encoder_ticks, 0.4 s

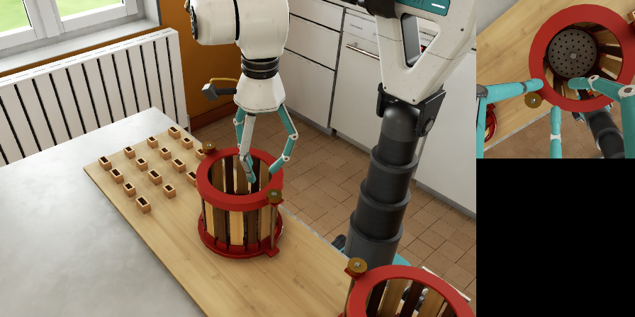R joints 115 24 -113 93 -68 77 36, 495 -10 1114, 1 0 -100, -90 -44 -1, 41, tips 0 -27 199, 23 13 199, -23 13 199. Torso joints 446. Base. Camera 906 454 1635, -48 -61 -62, -78 63 -2
3355,2324,761,3110,1269,2923,2461,41,0,-27,199,23,13,199,-23,13,199,446,0,0,2048

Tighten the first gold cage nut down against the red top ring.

3327,2387,800,3130,1232,2963,1973,40,0,-27,199,23,12,199,-23,13,199,445,0,0,2048
